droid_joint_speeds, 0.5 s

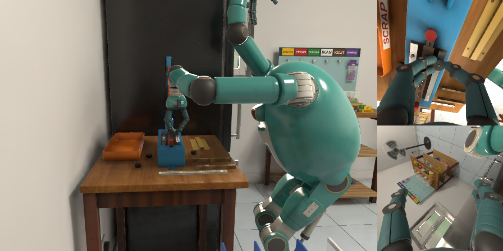R joints 160 -4 41 79 2 115 26, 119 -243 624, -49 -50 -71, 70 26 -66, 126, tips 0 -75 146, 12 74 147, -12 74 147. L joints 107 43 -64 92 -91 98 -85, 514 47 99, 0 0 -100, -92 -39 0, 14, tips 0 16 145, 12 -14 146, -12 -17 147. Torso joints 394. Base. Camera 386 1253 381, 6 -97 -21, -100 -7 1

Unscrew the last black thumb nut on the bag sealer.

[0.01, 0.00, 0.00, -0.01, 0.00, 0.00, 0.00, 0.00, 0.000, 0.000, 0.000, 0.000, 0.000, 0.000, 0.000, 0.000, 0.000, 0.02, 0.01, -0.02, 0.00, 0.02, -0.03, 2.23, 1.00, 0.000, 0.000, 0.000, 0.000, 0.000, 0.000, 0.000, 0.000, 0.000, -0.001, 0.000, 0.000, 0.000]
